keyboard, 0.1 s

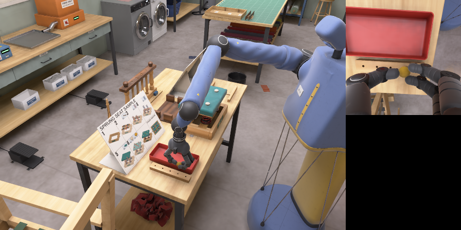R 27 1061 1027, 0 100 0, 90 1 -43, 15, tips 0 -20 158, 15 20 160, -15 15 159. Base. Camera 1992, 0 58 81, 100 0 0

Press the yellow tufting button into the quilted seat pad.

> d6 r15 w21 x15
